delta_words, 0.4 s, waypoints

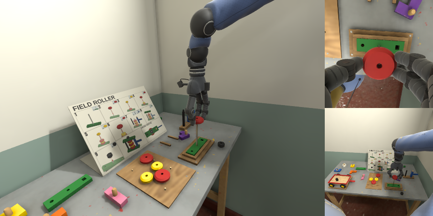R 128 259 599, -1 100 0, 60 0 80, 49, tips 0 -37 176, 15 34 178, -15 35 177. Base. Camera 423, -2 32 95, 100 7 0

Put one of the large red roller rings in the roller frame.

R down 49 tipaway 0 close 15t500521494i500483496m500484496 B500500500
